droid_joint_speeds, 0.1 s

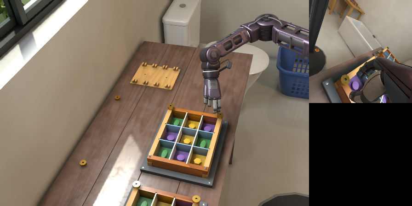R joints 89 39 -97 90 124 -65 -70, 469 -69 114, 0 1 -100, -35 94 1, 36, tips 13 15 105, 20 64 105, 5 64 105, -8 34 56, -18 33 50. Torso joints 649. Base. Camera 308 958 1076, 28 -69 -67, -95 -31 -7

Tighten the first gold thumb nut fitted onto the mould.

[-0.11, -0.21, -0.11, -0.17, 0.06, -0.38, -0.73, 0.56, 0.000, 0.000, 0.000, 0.000, 0.000, 0.000, 0.000, 0.000, 0.000, 0.000, 0.000, 0.000, 0.000, 0.000, 0.000, -0.009, 0.000, 0.000, 0.00]
